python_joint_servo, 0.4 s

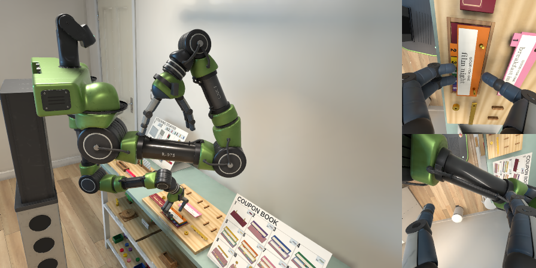R joints 29 78 129 20 115 -14, 233 -344 1450, 0 0 -100, 100 0 0, 126, tips 0 -75 146, 12 74 147, -12 74 147. L joints -38 -2 107 -30 -76 -134, 444 7 845, 1 1 -100, 99 15 1, 42, tips 0 30 129, 12 -30 131, -12 -30 131. Torso joints 651. Base. Camera -65 -999 1707, 50 79 -35, 86 -51 6
right.servo_j([0.502, 1.361, 2.256, 0.350, 2.005, -0.245])
right.gripper.move(0.126)
right.move_thumb(0.000, -0.075, 0.146)
right.move_index(0.012, 0.074, 0.147)
right.move_middle(-0.012, 0.074, 0.147)
left.servo_j([-0.661, -0.032, 1.863, -0.516, -1.331, -2.334])
left.gripper.move(0.042)
left.move_thumb(0.000, 0.030, 0.129)
left.move_index(0.012, -0.030, 0.131)
left.move_middle(-0.012, -0.030, 0.131)
torso.move(0.651)
base.move(0.000, 0.000, 0.000)

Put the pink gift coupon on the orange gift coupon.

right.servo_j([0.501, 1.361, 2.255, 0.350, 2.007, -0.244])
left.servo_j([-0.526, 0.123, 1.746, -0.436, -1.312, -2.471])
left.gripper.move(0.048)
left.move_thumb(0.000, 0.032, 0.129)
left.move_index(0.012, -0.032, 0.130)
left.move_middle(-0.012, -0.032, 0.130)
